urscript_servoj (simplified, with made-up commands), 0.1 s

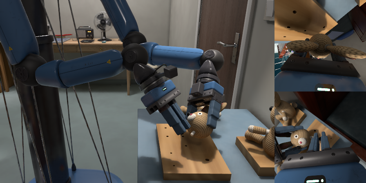R joints -24 8 97 -16 -67 -147, 600 -51 900, 67 1 -75, -10 -99 -11, 12. L joints -3 26 66 47 -80 -119, 623 27 881, 15 -73 -67, 84 -27 48, 72. Torso joints 705. Base. Camera 794 -542 1188, -53 78 -34, 83 56 0
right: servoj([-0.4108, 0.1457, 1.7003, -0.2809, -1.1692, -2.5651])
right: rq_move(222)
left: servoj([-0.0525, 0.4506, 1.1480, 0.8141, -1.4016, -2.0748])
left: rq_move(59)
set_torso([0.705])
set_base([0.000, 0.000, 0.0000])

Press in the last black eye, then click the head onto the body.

right: servoj([-0.4196, 0.1494, 1.7918, -0.1157, -1.1596, -2.6662])
right: rq_move(255)
left: servoj([-0.0524, 0.4515, 1.1467, 0.8137, -1.4012, -2.0749])
left: rq_move(86)
set_base([0.000, 0.000, 0.0002])
